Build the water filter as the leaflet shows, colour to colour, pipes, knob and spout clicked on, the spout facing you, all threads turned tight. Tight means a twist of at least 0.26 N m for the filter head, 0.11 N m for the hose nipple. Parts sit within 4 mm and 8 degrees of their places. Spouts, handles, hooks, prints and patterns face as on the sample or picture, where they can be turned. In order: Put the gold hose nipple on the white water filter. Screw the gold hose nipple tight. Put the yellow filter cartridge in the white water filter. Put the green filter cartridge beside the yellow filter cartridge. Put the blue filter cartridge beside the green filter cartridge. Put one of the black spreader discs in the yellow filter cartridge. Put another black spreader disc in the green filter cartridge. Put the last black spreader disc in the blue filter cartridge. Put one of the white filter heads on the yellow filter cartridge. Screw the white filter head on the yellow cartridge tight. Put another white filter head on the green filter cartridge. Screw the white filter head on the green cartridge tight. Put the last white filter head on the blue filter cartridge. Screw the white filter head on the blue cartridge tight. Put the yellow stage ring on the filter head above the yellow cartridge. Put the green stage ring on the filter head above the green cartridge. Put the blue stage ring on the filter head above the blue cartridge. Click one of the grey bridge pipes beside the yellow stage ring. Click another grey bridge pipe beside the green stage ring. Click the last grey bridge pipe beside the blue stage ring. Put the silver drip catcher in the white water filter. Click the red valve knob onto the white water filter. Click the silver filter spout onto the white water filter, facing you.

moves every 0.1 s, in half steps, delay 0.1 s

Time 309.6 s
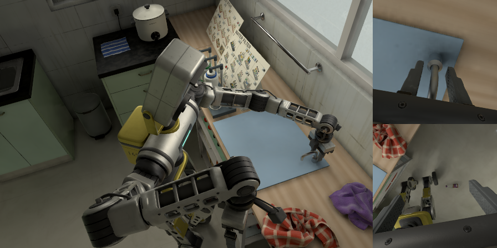C547 R505674323500600500462500408110e436638314 L610780439500600500528500404038e548718475

hold
L500500500500500500462
hold
hold
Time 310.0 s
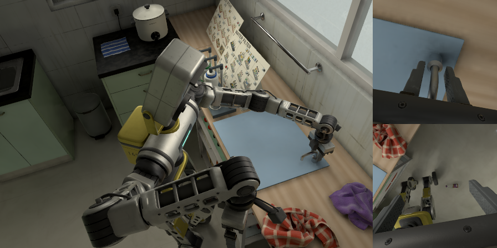C547 R505674323500600500462500408110e436638314 L610780439500600500528500404012e548718475

hold
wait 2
L500488500
L498474501
L493456508
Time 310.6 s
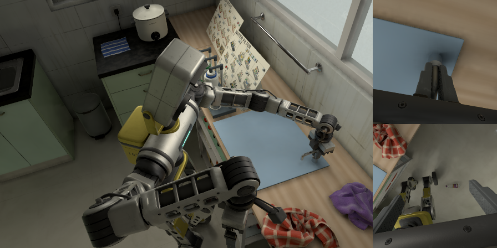C547 R505674323500600500462500408110e436638314 L610778439500600500528500404011e548718476

L485446518
L471446537
L456452553
L442464568
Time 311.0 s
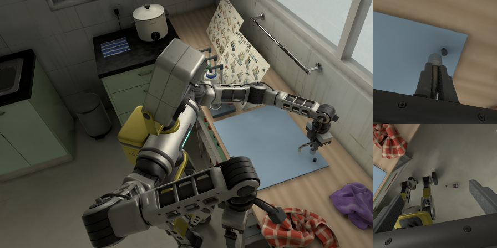C547 R505674323500600500462500408110e436638314 L604767446501600500528500404011e546715489

L435474579499500503500
L430480584
L430480584
L430480584499500503500
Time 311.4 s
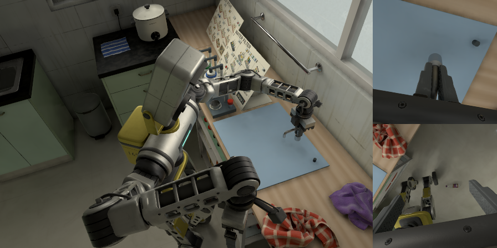C547 R505674323500600500462500408110e436638314 L591762462500600500528499404011e538714506

L430480584
L430480584
L432478583499500503500
L432478583
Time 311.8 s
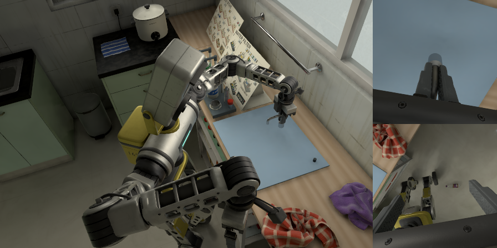C547 R505674323500600500462500408110e436638314 L574757482499600499528500404011e520702529

L432478583499500503500
L430478584
L430478584
L430478584501500502500
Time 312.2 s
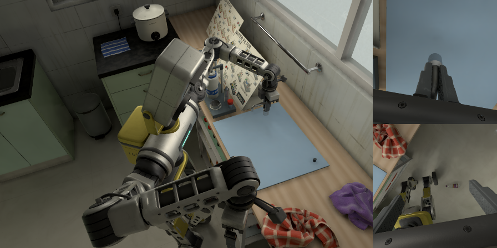C547 R505674323500600500462500408110e436638314 L561753498498600499528500404011e506687536

L430480584e412428504
L432480583
L432478583499500503500
L431478585
